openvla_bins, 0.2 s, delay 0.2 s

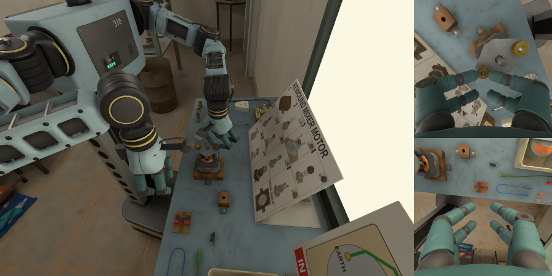R -106 99 436, 8 71 70, 2 70 -72, 24, tips 19 -20 131, 19 20 131, -19 21 131, -19 -20 131. L 42 22 663, 7 71 70, -75 -42 50, 13, tips 19 15 109, 19 -14 109, -19 -14 109, -19 14 109. Base. Camera 619, -7 -71 -70

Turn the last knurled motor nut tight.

128 128 128 128 128 128 55 128 128 128 128 128 128 128 128 128 128 128 128 131 132 124 134 188 187 29 128 128 128 128 128 128 128 128 128 128 128 128 128 128 128
